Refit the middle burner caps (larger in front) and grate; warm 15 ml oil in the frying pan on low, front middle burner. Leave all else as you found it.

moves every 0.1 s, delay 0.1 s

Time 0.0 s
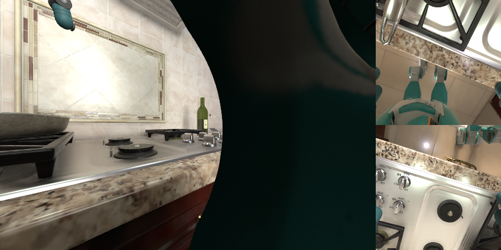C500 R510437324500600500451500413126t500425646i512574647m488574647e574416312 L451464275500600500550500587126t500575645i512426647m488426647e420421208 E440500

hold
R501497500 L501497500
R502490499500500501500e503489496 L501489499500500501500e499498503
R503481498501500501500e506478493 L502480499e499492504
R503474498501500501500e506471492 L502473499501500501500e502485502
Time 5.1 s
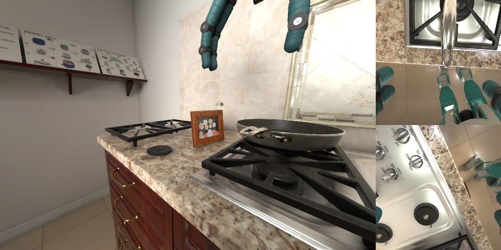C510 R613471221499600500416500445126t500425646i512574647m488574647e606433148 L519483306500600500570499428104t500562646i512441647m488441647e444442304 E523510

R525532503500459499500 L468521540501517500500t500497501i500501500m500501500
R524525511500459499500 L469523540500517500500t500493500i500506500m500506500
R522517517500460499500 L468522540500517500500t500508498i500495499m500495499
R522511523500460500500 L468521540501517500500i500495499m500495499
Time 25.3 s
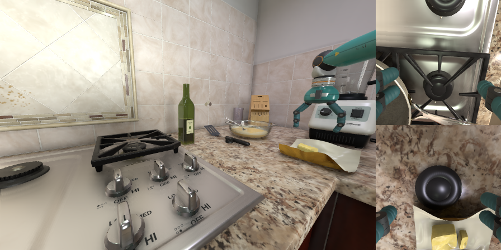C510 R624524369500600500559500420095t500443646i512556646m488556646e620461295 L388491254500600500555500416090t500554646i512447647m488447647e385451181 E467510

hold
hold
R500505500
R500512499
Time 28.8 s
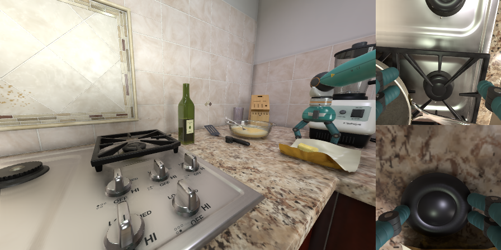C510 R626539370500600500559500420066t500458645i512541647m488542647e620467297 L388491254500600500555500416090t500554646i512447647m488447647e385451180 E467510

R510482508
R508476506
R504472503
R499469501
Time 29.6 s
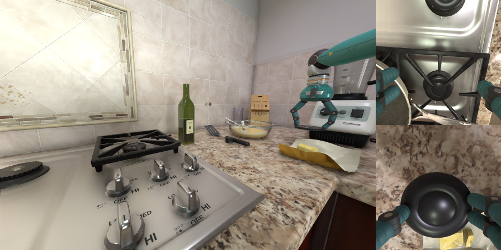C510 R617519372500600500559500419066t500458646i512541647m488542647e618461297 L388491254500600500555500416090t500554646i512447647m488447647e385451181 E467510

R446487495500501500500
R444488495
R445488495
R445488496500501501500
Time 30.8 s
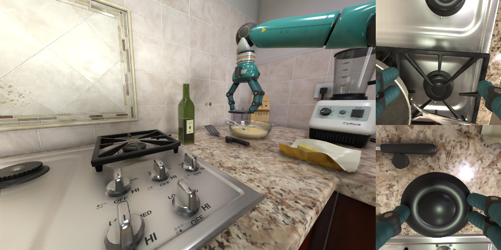C510 R544503365500600500556500417066t500458646i512541647m488542647e595464314 L388491254500600500555500416090t500554646i512447647m488447647e385451181 E467510

R445488495500501501500e462492513
R445488495e461485510
R451488495e463485507
R461492496
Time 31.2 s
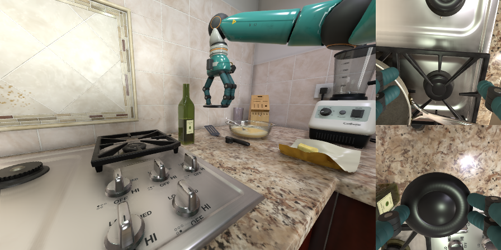C510 R523498363500600500555500417066t500458646i512541647m488542647e582461318 L388491254500600500555500416090t500554646i512447647m488447647e385451181 E467510

R475494498
R490498499
hold
hold
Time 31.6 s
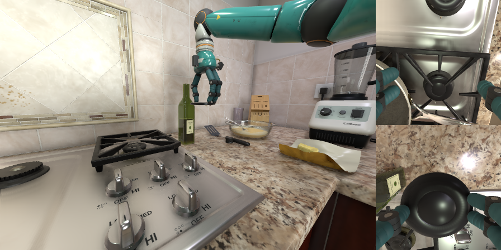C510 R514497362500600500555500417066t500458646i512541647m488542647e572458320 L388491254500600500555500416090t500554646i512447647m488447647e385451181 E467510

hold
B500501502
B501505508
B503511516
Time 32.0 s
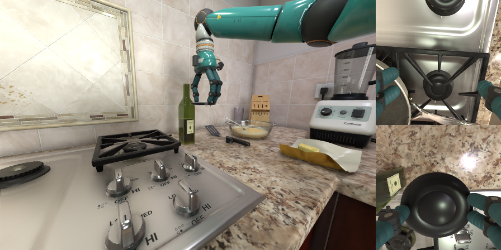C511 R514497362499600500555500417066t500458646i512541647m488542647e572458320 L388491254500600500555500416090t500554646i512447647m488447647e385451181 E467510

B504517524
R496499499 B505522531
B506526538
R499499499501501499500 B507530544
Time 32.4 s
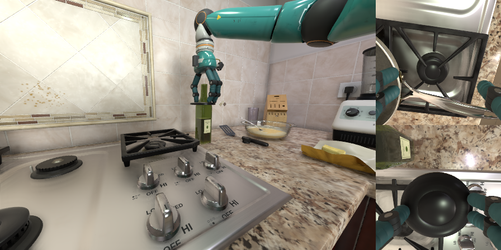C510 R514497362499600499556500417066t500458646i512541647m488542647e572458320 L388491254500600500555500416090t500554646i512447647m488447647e385451180 E467510

R500499499 B507533548
R499499499500500500500 B507534550
B508535552
B508536552
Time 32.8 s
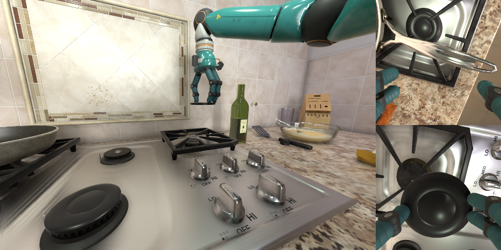C510 R514497362500600500555500417066t500458646i512541647m488542647e572458320 L388491254500600500555500416090t500554646i512447647m488447647e385451180 E467510

B507535551
B507533549
B506530545
B506527539
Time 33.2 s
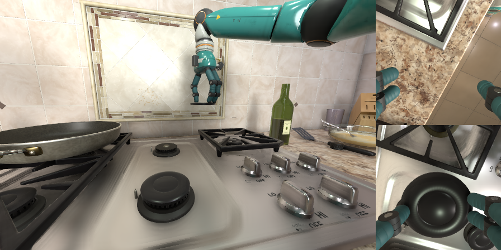C510 R514497362500600500555500417066t500458646i512541647m488542647e572458320 L388492254500600500555500416090t500554646i512447647m488447647e385451180 E467510

B505522533
B504517526
B503512518
B502507510
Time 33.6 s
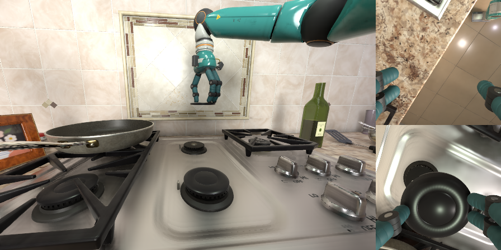C510 R514497362500600500555500417066t500458646i512541647m488542647e572458320 L388492254500600500555500416090t500554646i512447647m488447647e385451181 E467510

hold
hold
hold
hold
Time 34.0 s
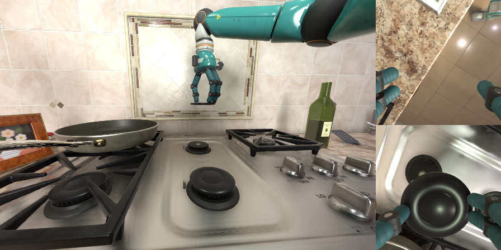C510 R514497362500600500555500416066t500458646i512541647m488542647e572458320 L388491254500600500555500416090t500554646i512447647m488447647e385451180 E467510

hold
R498510503
R498521507
R497533511
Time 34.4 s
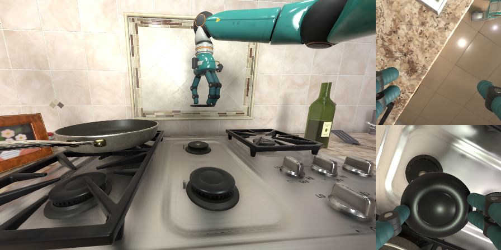C510 R513501364500600500555500417066t500458646i512541647m488542647e571461320 L388491254500600500555500416090t500554646i512447647m488447647e385451181 E467510

R495539513
R494543513
R495542513
R496540511
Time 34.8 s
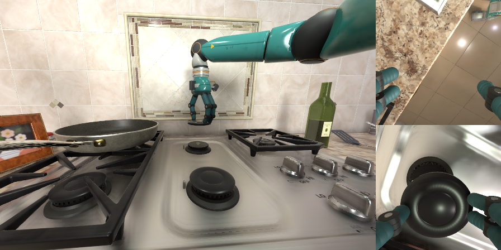C510 R511520369500600499555500417066t500458646i512541647m488542647e568469322 L388491254500600500555500416090t500554646i512447647m488447647e385451181 E467510

R497535508
R498526504
R499517501
R500509499
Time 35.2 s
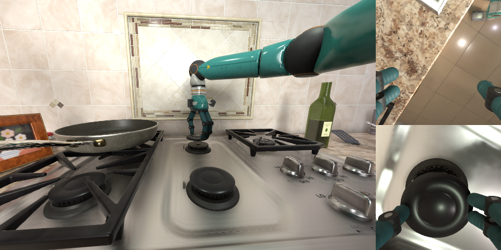C510 R510531371500600500555500416066t500458646i512541647m488542647e566474322 L388491254500600500555500416090t500554646i512447647m488447647e385451180 E467510

hold
R501499500
hold
R500499500
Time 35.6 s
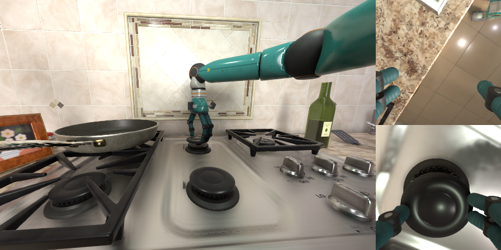C510 R510533371500600500555500416066t500458646i512541647m488542647e566475322 L388491254500600500555500416090t500554646i512447647m488447647e385451180 E467510

hold
R500501501
R502506502
R503508502
R501507501
R500506500
